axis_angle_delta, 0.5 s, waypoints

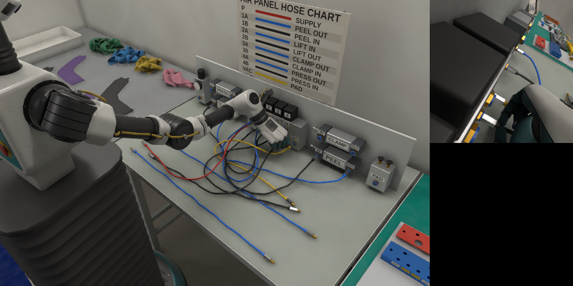R 617 -403 29, 20 -3 -98, -11 -99 0, 0, tips 17 37 106, 19 51 108, 7 45 63, -10 43 55, -22 42 51. Base. Camera -273 -843 854, 59 50 -63, 60 -80 -7

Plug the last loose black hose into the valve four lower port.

position: 0.0 -0.1 0.1; rotation: 0.00 -1.00 -0.07 0.3; gripper: 0.0; thumb: 0.1 0.6 -0.4; index: 0.1 -0.1 -0.4; middle: 0.0 -0.1 0.7; ring: 0.0 -0.1 0.4; little: 0.1 -0.1 0.3
base: 0.1 0.0 0.1
